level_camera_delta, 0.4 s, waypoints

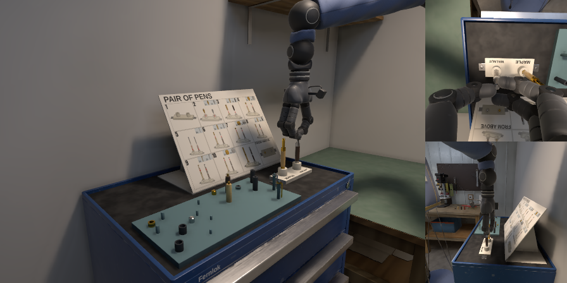R 266 194 847, 0 100 0, -78 0 -63, 0, tips 0 -11 158, 15 12 161, -15 3 157. Base. Camera 312, -1 23 97, 100 2 0

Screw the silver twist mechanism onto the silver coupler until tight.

R506501502500589501500t500507496i500489494m500499499 B500500500
